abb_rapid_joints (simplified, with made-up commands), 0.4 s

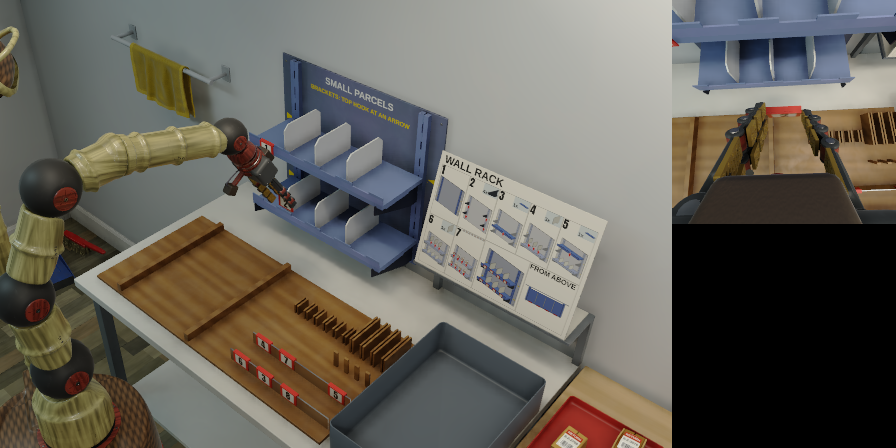R joints -21 -8 25 87 2 44 -4, 618 235 320, 49 21 -85, 40 -92 0, 49. Torso joints 62. Camera 93 -1260 1425, 33 73 -60, 91 -41 1
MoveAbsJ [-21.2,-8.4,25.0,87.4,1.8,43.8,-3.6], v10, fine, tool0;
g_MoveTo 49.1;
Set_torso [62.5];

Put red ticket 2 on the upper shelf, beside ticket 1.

MoveAbsJ [-28.4,0.1,20.6,76.6,-2.7,50.2,5.3], v300, fine, tool0;
g_MoveTo 38.3;
